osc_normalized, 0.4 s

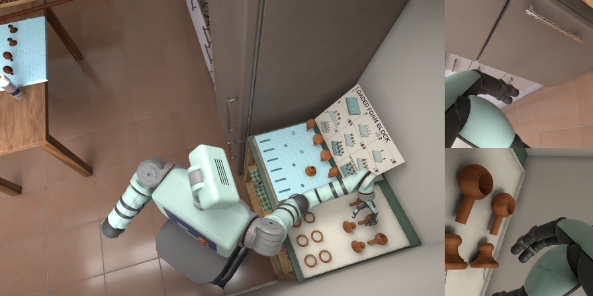R 375 -542 957, -68 3 -73, 9 -99 -13, 46, tips 12 10 104, 20 69 105, 6 68 105. L 81 386 691, 17 29 -94, -98 7 -16, 81, tips 13 10 103, 18 -89 104, 3 -90 105. Base. Camera -127 -209 2216, 33 26 -91, 56 -83 -3

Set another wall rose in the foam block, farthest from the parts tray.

[0.009, -0.012, -0.011, 0.000, 0.000, 0.000, -0.15, 0.000, 0.000, 0.000, 0.000, 0.000, 0.000, 0.000, 0.000, 0.000, 0.007, -0.009, 0.004, 0.003, 0.002, 0.000, -1.00, 0.000, 0.000, 0.000, 0.000, 0.000, 0.000, 0.000, 0.000, 0.000, 0.000, 0.000, 0.000]
